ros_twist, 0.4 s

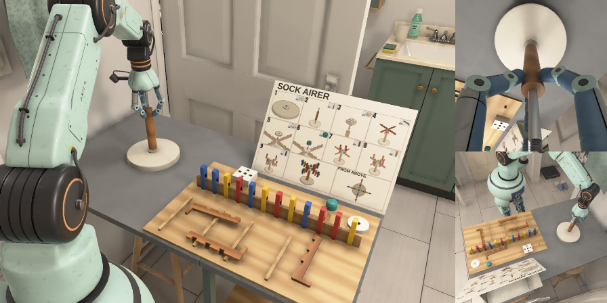R 620 38 993, 2 -1 -100, 89 -45 2, 22, tips 0 -17 146, 17 10 146, -16 10 146. Base. Camera -402 -337 1540, 83 10 -55, 12 -99 0

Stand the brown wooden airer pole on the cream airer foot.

twist: {linear: {x: 0.003, y: 0.003, z: -0.001}, angular: {x: 0.00, y: 0.00, z: -2.24}}
gripper: {position: 0.007}
thumb: {thumb_x: 0.000, thumb_y: 0.000, thumb_z: 0.000}
index: {index_x: 0.000, index_y: 0.000, index_z: 0.000}
middle: {middle_x: 0.000, middle_y: 0.000, middle_z: 0.000}
cmd_vel: {linear: {x: 0.000, y: 0.000}, angular: {z: 0.000}}
